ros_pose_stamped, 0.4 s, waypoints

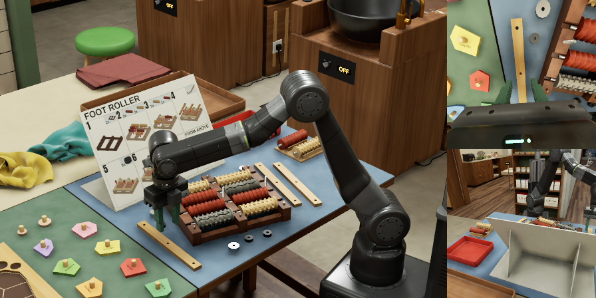R 510 346 76, 0 0 -100, -24 -97 0, 40. Base. Camera -529 1541 1168, 51 -71 -48, -81 -58 -1
pose: {position: {x: 0.5098, y: 0.3461, z: 0.0756}, orientation: {x: -0.993, y: 0.119, z: 0.001, w: 0.001}}
gripper: {position: 0.0399}
base: {forward: 0.0000, left: 0.0000, turn_left: 0.000}

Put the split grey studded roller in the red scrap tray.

pose: {position: {x: 0.4691, y: 0.2561, z: 0.0914}, orientation: {x: -0.955, y: -0.296, z: 0.001, w: 0.002}}
gripper: {position: 0.0459}
base: {forward: -0.0002, left: 0.0001, turn_left: 0.000}
